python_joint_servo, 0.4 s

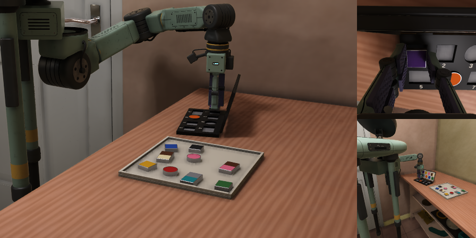R joints -53 102 75 114 73 98 135, 652 -43 863, 1 0 -100, -32 -95 0, 29. Torso joints 540. Base. Camera 297 -1476 1276, 16 94 -30, 99 -16 2
arm.servo_j([-0.927, 1.788, 1.304, 1.986, 1.269, 1.717, 2.359])
arm.gripper.move(0.029)
torso.move(0.540)
base.move(0.000, 0.000, 0.000)

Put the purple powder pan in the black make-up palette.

arm.servo_j([-0.926, 1.783, 1.310, 1.991, 1.276, 1.713, 2.359])
arm.gripper.move(0.020)
